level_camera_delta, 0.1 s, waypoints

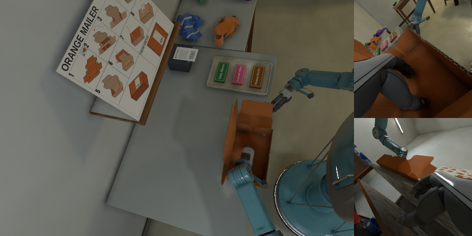R 251 1191 558, -64 55 -54, -42 -84 -35, 55, tips 15 12 125, 21 82 125, 4 82 125. L 89 1109 287, -1 100 0, -26 0 -97, 62, tips 15 -10 124, 21 -86 126, 4 -88 125. Base. Camera 1906, -17 89 41, 98 18 0

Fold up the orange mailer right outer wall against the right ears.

R497475496500501500501t500500500i500500500m500500500 L501507497500502499506t500504500i500499500m500499500 B500500500
